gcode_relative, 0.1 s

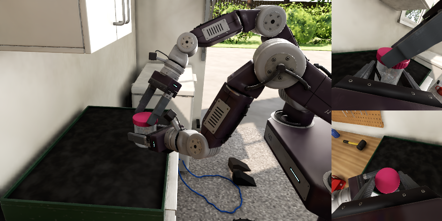R 591 -48 186, 48 33 -81, 56 -83 -1, 79. L 601 -50 124, 71 -66 -26, -68 -73 0, 79. Camera 485 643 515, 5 -91 -41, -100 -7 2

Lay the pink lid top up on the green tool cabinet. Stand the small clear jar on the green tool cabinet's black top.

T1 G91 G1 X0.5 Y-0.1 Z0.4 A0.1 B-0.2 C2.1 S43.5
T2 G91 G1 X0.1 Y-0.8 Z0.2 A0.1 B0.1 C-2.3 S69.4
